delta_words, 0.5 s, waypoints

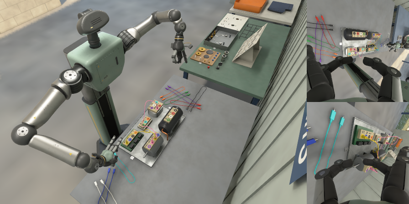R -263 1111 558, 37 69 62, 10 -69 71, 22, tips 0 -21 129, 23 101 131, 0 19 131, -23 95 135. L 130 833 1073, -9 83 -56, -53 -52 -68, 22, tips 0 21 129, 23 -103 129, 0 -19 130, -23 -100 132. Base. Camera 1247, -3 75 66, 100 4 0

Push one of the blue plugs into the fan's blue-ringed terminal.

R left 17 down 20 near 26 tipnear 17 ccw 26 tipright 19t500501500i500503497m500500499r500504496 L right 0 open 1t500500500i500501500m500500500r500496496 B500500500
